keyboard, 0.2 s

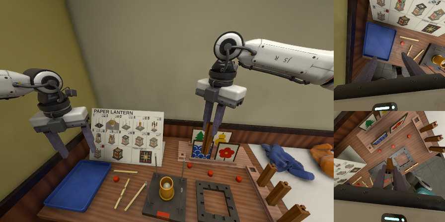R 152 269 334, 1 100 0, 62 -1 -79, 22. L -319 347 308, 0 100 0, 96 0 27, 80. Base. Camera 1374, 0 50 87, 100 0 0

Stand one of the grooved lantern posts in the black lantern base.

R> a35 r6 s6 q18 x7
